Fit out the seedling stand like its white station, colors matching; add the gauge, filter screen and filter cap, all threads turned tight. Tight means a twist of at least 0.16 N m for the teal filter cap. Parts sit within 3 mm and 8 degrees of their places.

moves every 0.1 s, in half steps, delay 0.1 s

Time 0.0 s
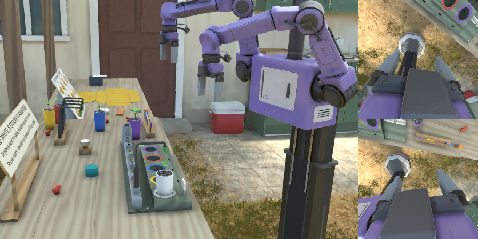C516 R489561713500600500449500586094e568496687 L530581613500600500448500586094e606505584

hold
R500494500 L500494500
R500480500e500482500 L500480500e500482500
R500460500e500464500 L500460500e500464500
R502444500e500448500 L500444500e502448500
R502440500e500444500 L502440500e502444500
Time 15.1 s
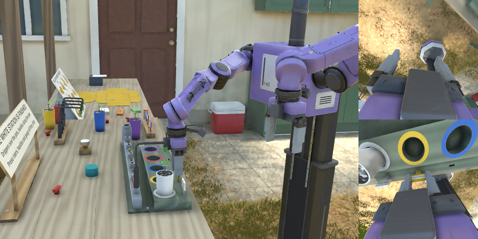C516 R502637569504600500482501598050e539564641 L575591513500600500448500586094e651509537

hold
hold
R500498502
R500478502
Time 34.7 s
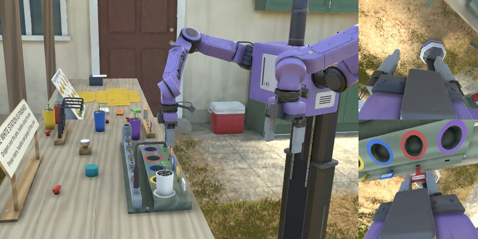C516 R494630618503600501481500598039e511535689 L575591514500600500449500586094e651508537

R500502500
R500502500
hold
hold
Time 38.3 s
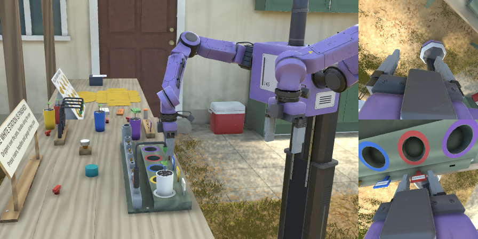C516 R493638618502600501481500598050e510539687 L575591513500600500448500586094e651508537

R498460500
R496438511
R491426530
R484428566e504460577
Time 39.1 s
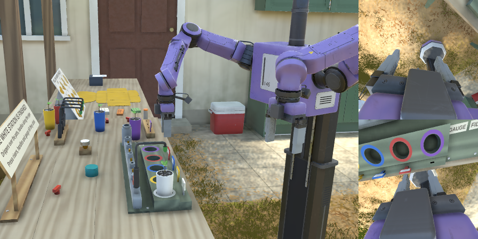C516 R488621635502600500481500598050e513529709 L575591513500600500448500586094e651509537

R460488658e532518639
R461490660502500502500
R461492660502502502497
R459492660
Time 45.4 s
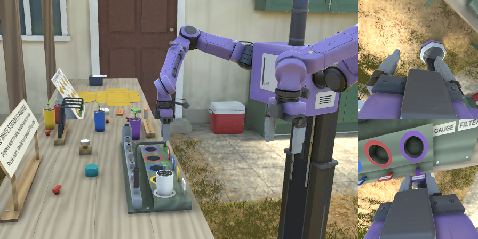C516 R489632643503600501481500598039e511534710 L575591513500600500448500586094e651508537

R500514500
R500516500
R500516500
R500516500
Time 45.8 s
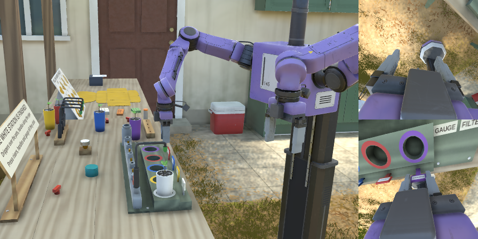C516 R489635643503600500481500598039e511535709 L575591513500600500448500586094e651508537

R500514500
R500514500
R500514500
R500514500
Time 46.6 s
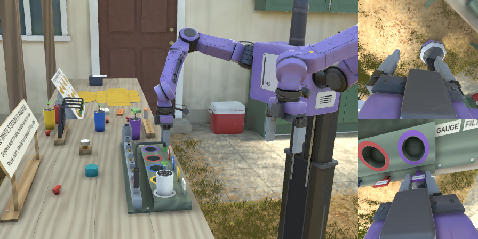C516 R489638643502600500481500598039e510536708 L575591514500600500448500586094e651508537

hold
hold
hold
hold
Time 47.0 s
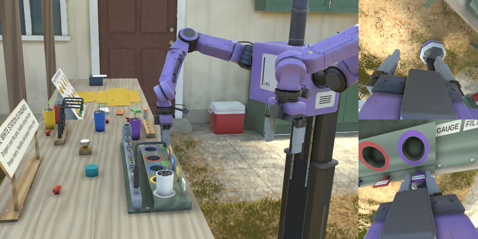C516 R489638642503600500481500598039e510536708 L575591514500600500448500586094e651508537

R500500502500500500511
hold
hold
R500500500
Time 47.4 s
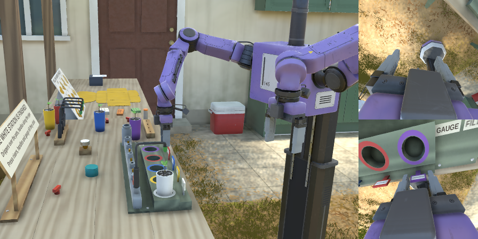C516 R489638643503600501481500598050e510536708 L575591513500600500448500586094e651508537

R500494500
R500474500
R500446500
R500414498
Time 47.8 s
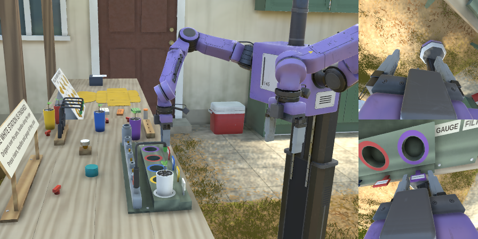C516 R489636643502600500481500598050e511534709 L575591513500600500448500586094e651508537

R500392500e520454529
R500376500e522452530
R500376500e524454530
R500394500e520460521
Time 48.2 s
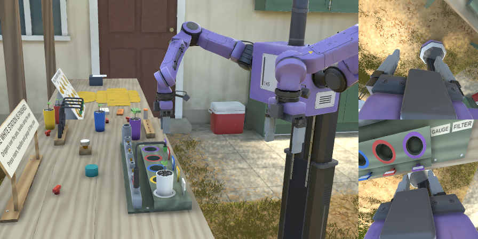C516 R489616643502600500481500598050e514526714 L575591513500600500448500586094e651508537

R500420500e517470513
R500452500
R500478500
hold
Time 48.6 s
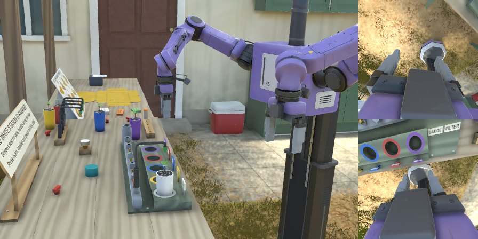C516 R489606643502600500481500598050e517522716 L575591513500600500448500586094e651508537

hold
hold
B500500495
B500500485
B500500471
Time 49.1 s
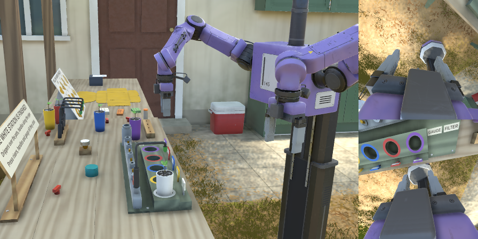C516 R489605643502600501482500598050e518522717 L574591514500600500449500586094e649508537

R499500504 L496498503 B500500457
B500500445
R499502506 B500500435
L498500502 B500500428
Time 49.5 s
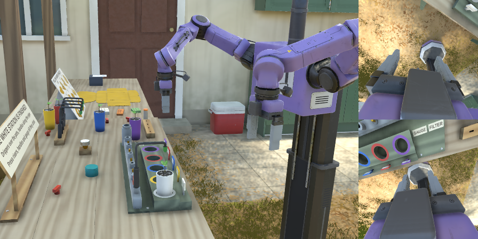C516 R488605662503600500495500600050e528522733 L555591522500600500461500592094e631508535

L498500502 B500500424
B500500422
B500500423
R500498502 B500500427
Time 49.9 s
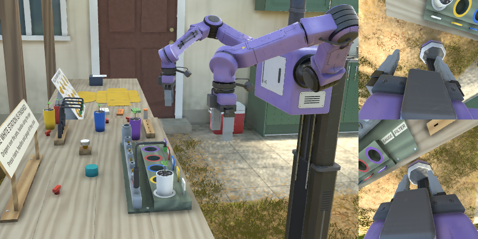C516 R493606693503600500517500598050e548522754 L527591542500600500482500598094e603508537

B500500433
R502498500 B500500442
L502500498 B500500453
R499500496 B500500465
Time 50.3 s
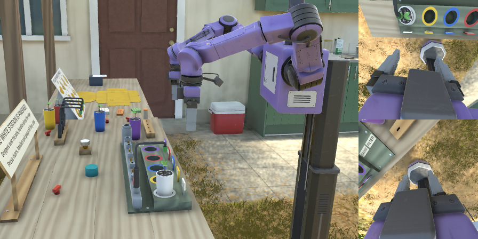C516 R502606718502600499535500594050e566522766 L508591562500600500501500600094e583508543

L503500495 B500500479
B501500492
R499498496 L503500495 B507500500
B516500501
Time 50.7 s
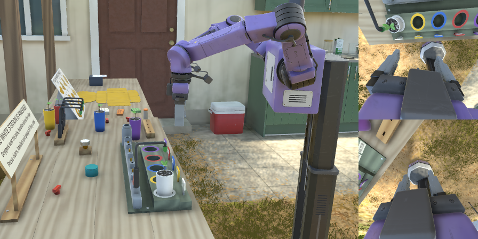C516 R505606724502600499540500592050e569522768 L503591569500600500506500600094e578508545

B527500500
B537500500
R490506502 L490504502 B546500500
B553500500
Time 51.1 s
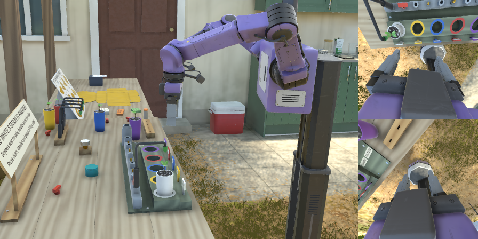C516 R493605724502600499540500592050e555522769 L492591569500600500506500600094e564508545

B560500500
B565500500
B568500500
B570500500
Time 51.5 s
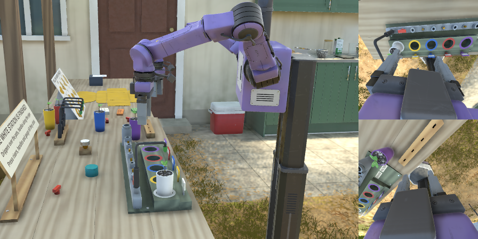C516 R468605726502600499540500592050e528522770 L466591570500600500506500600094e538508547

B571500500
B570500500
B567500499
B563500500
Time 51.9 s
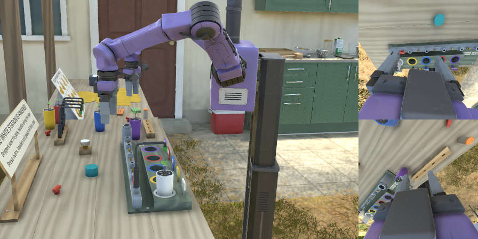C516 R434606728503600499540500592050e499522772 L433591573500600500506500600094e509508549

B557500500
B549500500
B541500500
B532500500
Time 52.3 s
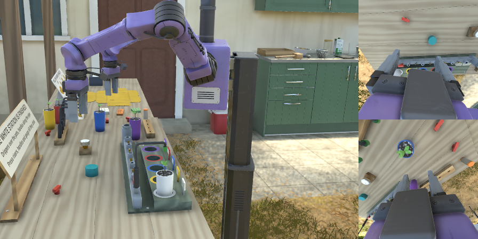C516 R413606729503600499540500592050e478522774 L411591574500600500506500600094e487508550

B522500500
B511500500
B503500504
B499500516
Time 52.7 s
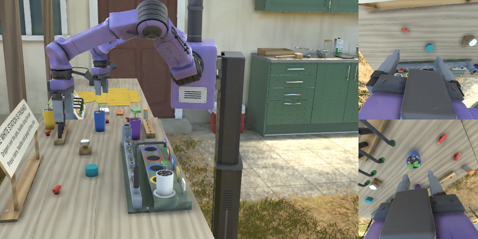C516 R407606729503600499540500592050e472522774 L405591574500600500506500600094e481508551

B499500532
R501498496 L501500496 B500500548
R497500493 L499504494 B500500560
L499504494 B500500569
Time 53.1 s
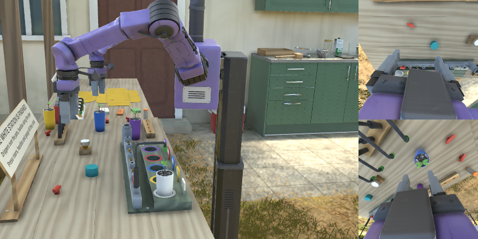C516 R402605717502600499531500595050e459522766 L416591562500600500496500600094e496508546

B500500573
B500500574
B500500570
B500500562
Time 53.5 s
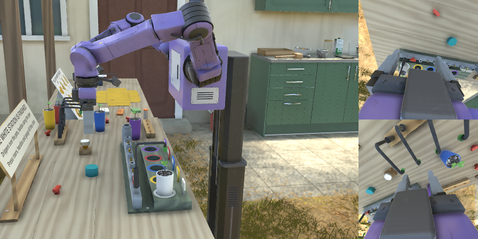C516 R392605685503600500508500600050e438522748 L442591538500600500473500596094e522508541

B500500551
B500500537
L498498502 B500500521
R499500504 L499498504
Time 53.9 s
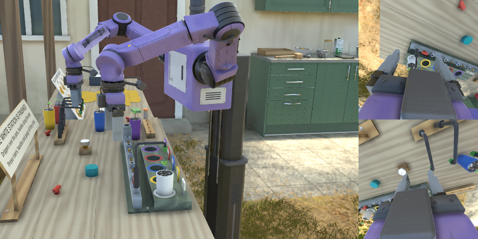C516 R391605668503600500496500600050e429522737 L457591528500600500462500592094e536508541

R499500506 L497498505
hold
hold
hold
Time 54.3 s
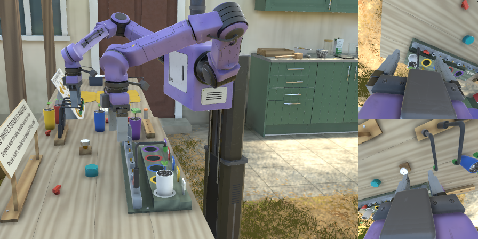C516 R390605669503600500496500600050e429522737 L457591529500600500462500592094e535508541

hold
hold
hold
R489482508500492500500
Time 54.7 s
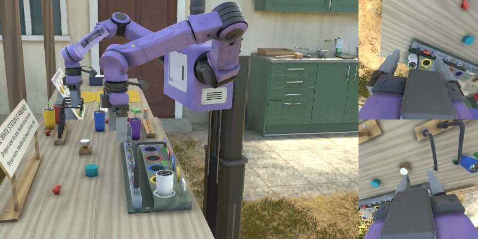C516 R390605669503600500496500600050e429522738 L457591529500600500462500592094e535508541

R479464518500480500500
R457456532500462500500
R442462547500448500496
R425478559500436502500
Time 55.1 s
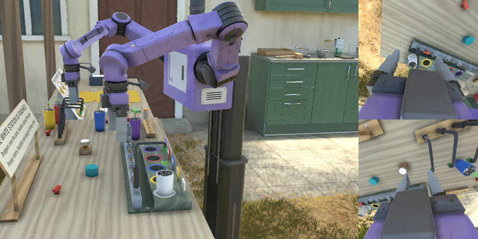C516 R386600672502600500483500599049e430522740 L457591529500600500462500592094e535508541

R416492564500428502496e491540520
R413506567500424502500
R413516567500424502497
R413524567498424502500
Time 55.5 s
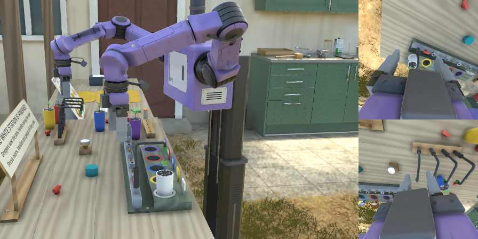C516 R373599683502600501446500584039e428529742 L457591529500600500462500592094e535508541

R415528567498424502497
R413538569498424502500
R413548567500424502500
R416564564500426502500
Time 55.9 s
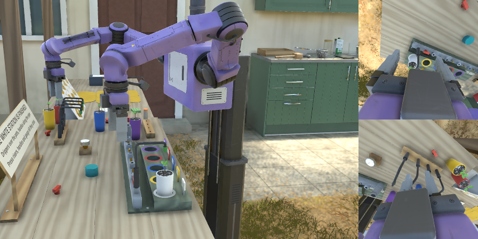C516 R359604694501600500416501554036e425536741 L457591529500600500462500592094e535508541

R425578557500434502500e476562470
R447590540498450502500e479560473
R468600524498470502500e484560479
R486616511e486558478
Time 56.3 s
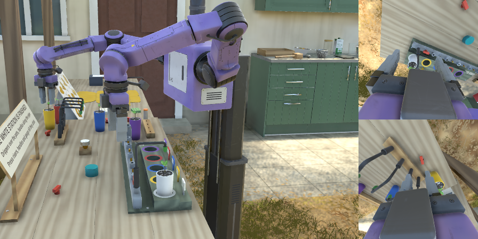C516 R347616702501600500402501522036e421546736 L457591529500600500462500592094e535508541

R494628503e487560476
R498622500e491556473
R500604498500500502500e493550475
R500572498
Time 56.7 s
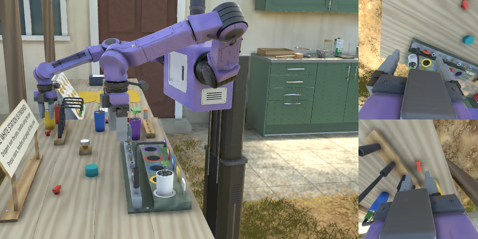C516 R346636703501600500402501518036e420555732 L457591529500600500462500592094e535508541

R502544498
R502520498
R502508498
R500504498
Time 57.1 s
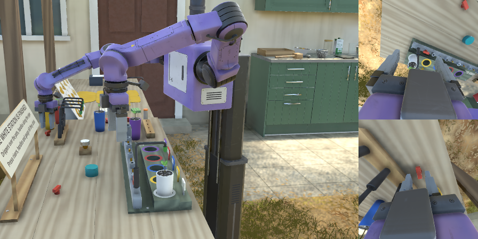C516 R346643703500600500402500518036e419558730 L457591529500600500462500592094e535508541

hold
hold
R500500500
hold
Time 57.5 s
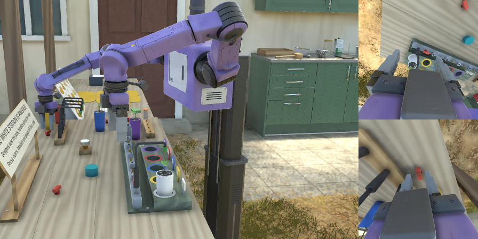C516 R346644703500600500402500518036e419558730 L457591529500600500462500592094e535508541

hold
R498508502
R499516504
R498526502
R498528502
R498522500
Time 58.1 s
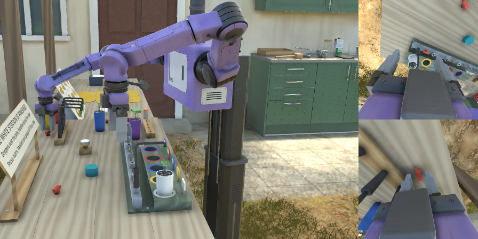C516 R346647703500600500402500518036e419560728 L457591529500600500462500592094e535508541

R500514500500500500464
R500506500
hold
hold
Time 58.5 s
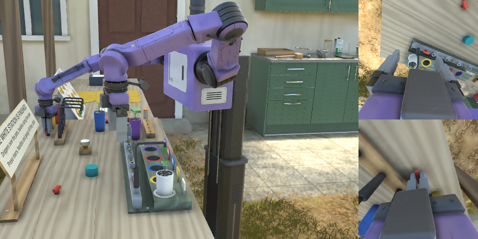C516 R346649704500600500402500518012e419561728 L457591529500600500462500592094e535508541

R500496500
R500474500
R500446500
R501420494
R507408482500498500500
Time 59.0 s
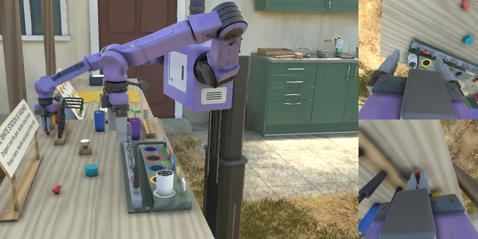C516 R345644703500600500402500518012e419557730 L457591529500600500462500592094e535508541

R515406448500496500500e503452514
R525408414500494500500
R538420379500492500500
R549434359500492498500
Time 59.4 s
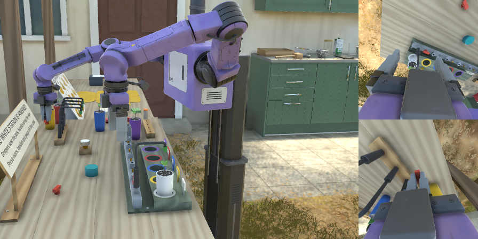C516 R348629695499600500401499516012e420549731 L457591529500600500462500592094e535508541

R559448349500490498500e493464452
R567458347500490498500e492472445
R574466350500488500500e493474442
R582470352500488500500e497472440
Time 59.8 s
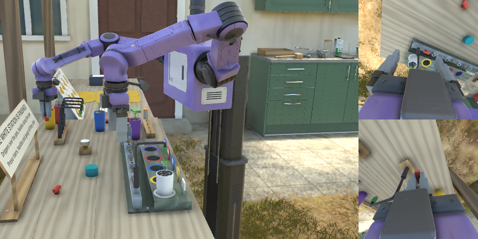C516 R358620670500600500401500511012e418543723 L457591529500600500462500592094e535508541

R589472357500488500500e498474437
R598476360500490500500e500476435
R605478364500490498500e504476434
R614482371500488498500e506476434
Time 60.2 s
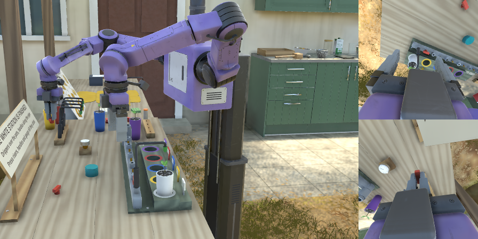C516 R372616647499600501400499504012e418539712 L457591529500600500462500592094e535508541

R622484380500488498500e510474435
R627488385498488500500e512476435
R635492394498488500500e514478434
R640494401500488500500e518480434
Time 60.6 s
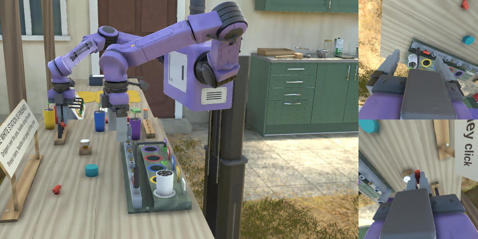C516 R392614627500600500400500498012e420535701 L457591529500600500462500592094e535508541

R648498409500488500500e520480433
R651502417500488498500e524482430
R655506426500488498500e528482430
R659508434500490498500e532484429
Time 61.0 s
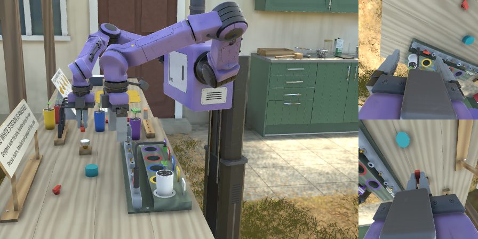C516 R416613612500600500400500491012e424531690 L457591529500600500462500592094e535508541

R660516442500490500500e535488428
R661526448500490500500e539494426
R651542458500490500500e539506426
R634558467500492498500e536518430
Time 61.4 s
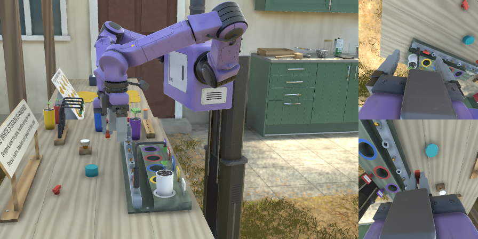C516 R442616602499600501401499485012e430530677 L457591529500600500462500592094e535508541

R596570480498494498500e526528444
R557570489e515532463
R526556497e506530479
R508536501
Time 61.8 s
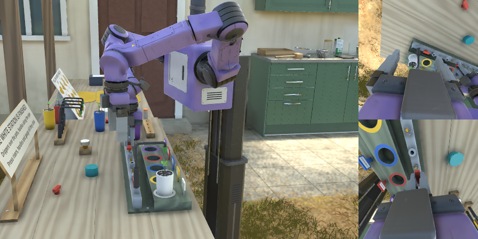C516 R458627599500600500402500482012e434535669 L457591529500600500462500592094e535508541

R502520502
R500510500
hold
R500502500
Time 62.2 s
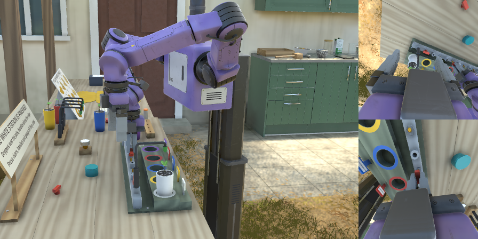C516 R459631599500600500402500482012e434536669 L457591529500600500462500592094e535508541

hold
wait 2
R500502500
R498504500
R498510500
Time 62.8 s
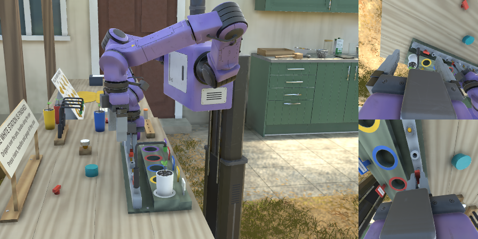C516 R458631599500600500402500482012e434537669 L457591529500600500462500592094e535508541

R500512500
R500514500
R500514500
R500514500
